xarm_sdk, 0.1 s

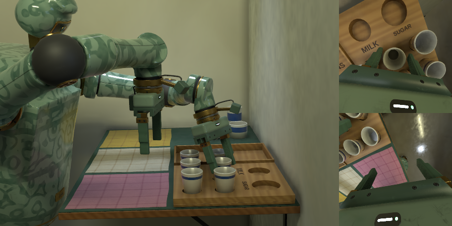R 457 -106 167, 0 0 -100, 0 -100 0, 110. L 609 52 63, 31 -16 -94, -48 -88 -1, 68. Base. Camera 734 -1165 467, -21 96 -21, 98 20 -4
right.set_servo_cartesian([457.2, -105.7, 167.4, 180.0, 0.1, 0.0])
right.set_gripper_position(850)
left.set_servo_cartesian([609.2, 51.9, 63.5, -179.6, -20.6, -28.6])
left.set_gripper_position(527)
base.move(0.0, 0.0, 0.0)

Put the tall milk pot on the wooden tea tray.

right.set_servo_cartesian([457.0, -105.6, 167.4, 180.0, 0.1, 0.0])
left.set_servo_cartesian([605.5, 55.0, 87.8, -179.5, -20.6, -28.5])
